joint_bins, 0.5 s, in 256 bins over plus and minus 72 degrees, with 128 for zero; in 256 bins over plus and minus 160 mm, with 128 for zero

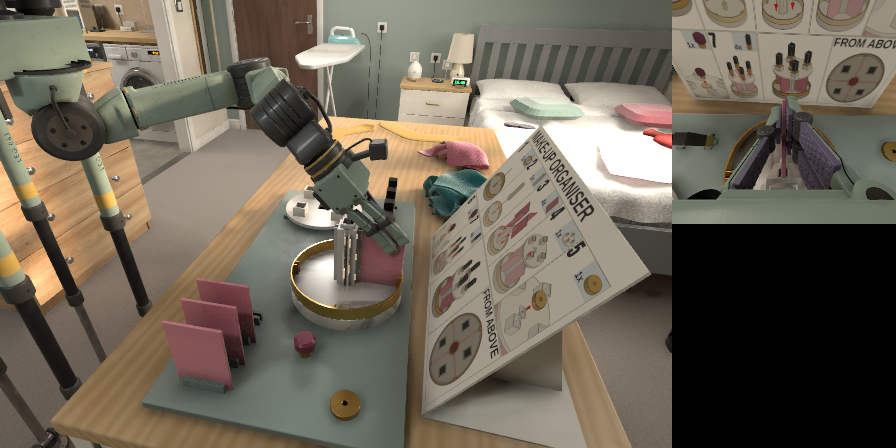R joints -44 97 84 109 121 77 -70, 851 -87 134, 68 1 -73, 2 -100 0, 3. Torso joints 618. Base. Camera 860 -587 458, -17 84 -52, 98 21 1

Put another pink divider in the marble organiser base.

128 128 128 128 128 128 128 28 128 128 128 128
